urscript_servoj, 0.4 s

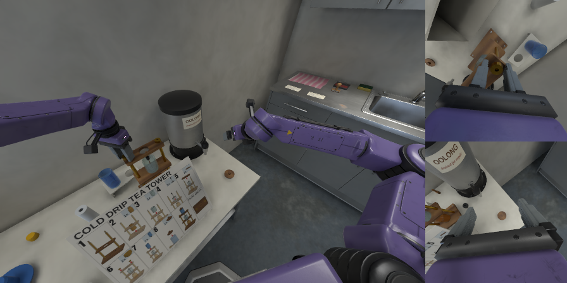R joints 104 68 87 127 37 87 38, 536 -229 335, 67 0 -74, 1 -100 0, 94. L joints 139 23 30 86 118 80 157, 562 216 301, 0 0 -100, 47 88 0, 35. Torso joints 772. Base. Camera 130 -20 732, 69 -18 -70, -25 -97 0
servoj([1.8137, 1.1809, 1.5127, 2.2200, 0.6544, 1.5265, 0.6613]) # right
rq_move(0) # right
servoj([2.4176, 0.4014, 0.5186, 1.4953, 2.0623, 1.3985, 2.7332]) # left
rq_move(159) # left
set_torso([0.772])
set_base([0.000, 0.000, 0.0000])

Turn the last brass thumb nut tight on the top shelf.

servoj([1.8134, 1.1835, 1.5130, 2.2212, 0.6553, 1.5251, 0.6608]) # right
servoj([2.4203, 0.3950, 0.5133, 1.4952, 2.0703, 1.3952, 2.8104]) # left
rq_move(254) # left
set_base([0.000, 0.000, -0.0004])
